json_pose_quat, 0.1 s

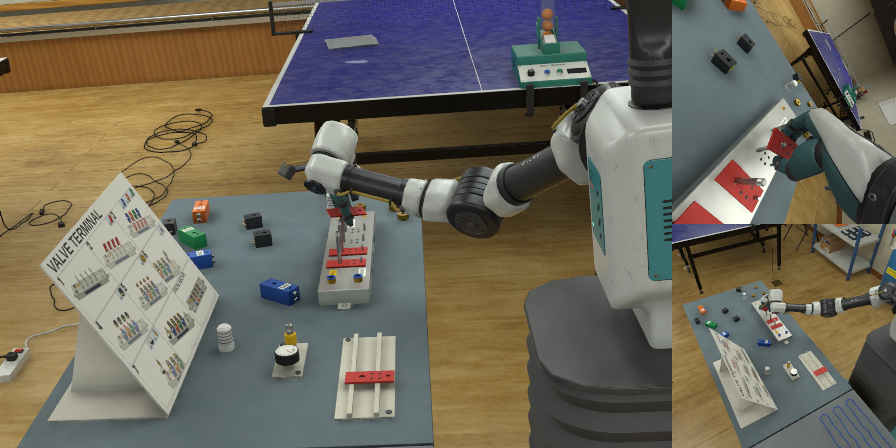R 463 -675 86, -20 -8 -98, 22 -98 4, 16, tips 15 31 124, 24 62 125, 6 62 126, -10 40 66, -21 39 60. Base. Camera 301 1172 795, 9 -93 -36, -99 -7 -9
{"arm": {"position": [0.463, -0.675, 0.086], "rotation": [0.032, 0.988, 0.107, -0.104], "gripper": 0.016, "thumb": [0.015, 0.031, 0.124], "index": [0.024, 0.062, 0.125], "middle": [0.006, 0.062, 0.126], "ring": [-0.010, 0.040, 0.066], "little": [-0.021, 0.039, 0.060]}, "base": [0.000, 0.000, 0.000]}

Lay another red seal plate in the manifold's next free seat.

{"arm": {"position": [0.462, -0.674, 0.087], "rotation": [0.025, 0.990, 0.086, -0.108], "thumb": [0.015, 0.032, 0.124]}}
